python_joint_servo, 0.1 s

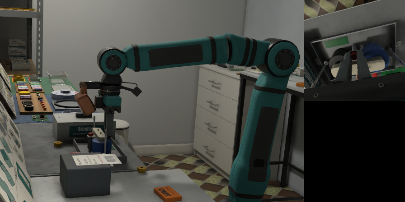R joints 0 -13 111 0 82 -6, 520 4 71, 1 0 -100, -11 99 0, 11. Base. Camera 708 1407 465, -22 -95 -20, -98 21 6
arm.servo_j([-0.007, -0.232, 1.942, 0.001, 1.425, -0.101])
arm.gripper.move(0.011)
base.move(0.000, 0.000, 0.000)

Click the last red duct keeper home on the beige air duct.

arm.gripper.move(0.024)
